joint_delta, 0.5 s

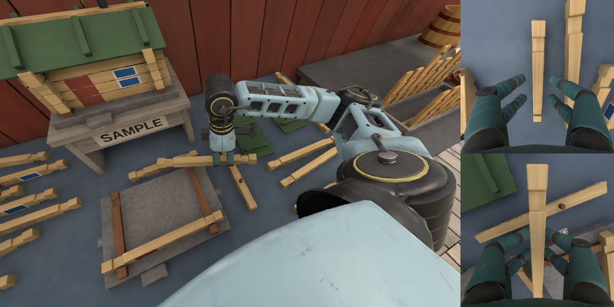R joints 55 58 -58 128 -103 102 97, 372 -199 888, -1 0 -100, -84 55 1, 15, tips 19 -15 130, 19 16 131, -19 16 131, -19 -15 130. L joints 103 82 -112 87 -87 80 -7, 435 510 866, 0 -2 -100, 98 -17 0, 35, tips 19 26 131, 19 -26 131, -19 -25 131, -19 26 131. Torso joints 648. Base. Camera 113 -41 1338, 47 -33 -81, -57 -82 0

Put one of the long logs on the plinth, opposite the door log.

R645194359290478499406486t500523488i500462475m500462475r500536477 L488496493496493477505499t500500500i500500500m500500500r500500500 B500500500
